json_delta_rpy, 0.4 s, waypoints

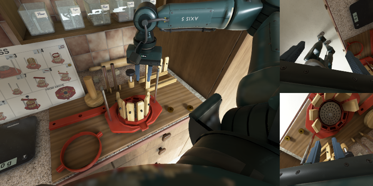R 400 -304 1103, 4 -2 -100, 70 71 2, 30. L 282 281 1244, 0 0 -100, 65 -76 0, 110. Base. Head -38 45. Camera 94 -50 1410, 56 -44 -70, -61 -79 0

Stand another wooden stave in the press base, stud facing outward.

{"right": {"position": {"x": 50.4, "y": -35.9, "z": -7.0}, "rotation": {"roll": 7.6, "pitch": 7.2, "yaw": -27.5}}, "left": {"position": {"x": -0.1, "y": -0.1, "z": 0.0}}}
